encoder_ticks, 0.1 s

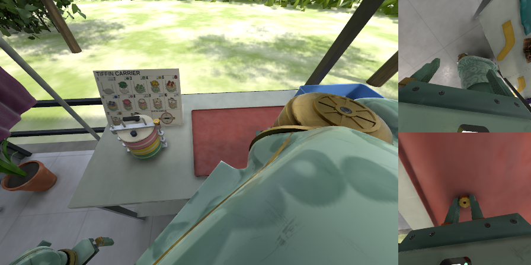R joints 96 136 -135 121 78 -61 -38, 71 -521 821, 2 -1 -100, 76 -65 2, 23. L joints 2 5 -9 112 56 -136 62, 343 218 769, 0 0 -100, 0 -100 0, 110. Torso joints 355. Base. Head -50 52. Camera 109 -58 1385, 40 -47 -78, -76 -65 0
3145,3594,512,3428,2939,1353,1618,23,2067,2110,1949,3323,2684,502,2748,110,355,0,0,2048,1483,2634

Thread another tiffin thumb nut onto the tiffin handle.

3145,3590,512,3424,2944,1353,1615,18,2067,2110,1949,3322,2684,501,2748,110,355,0,0,2048,1483,2634
